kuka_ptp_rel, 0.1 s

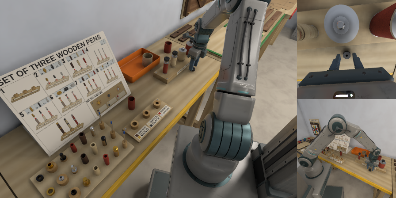R joints 88 41 10 94 -9 45 -49, 140 -547 892, 0 -1 -100, -44 -90 0, 38. Torso joints 524. Base. Camera 217 312 1495, 12 -67 -73, -97 -23 5

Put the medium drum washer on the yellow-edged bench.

PTP_REL {A1 -0.74, A2 -1.31, A3 0.18, A4 -2.16, A5 0.48, A6 3.43, A7 0.32}
GRIP(32.0)
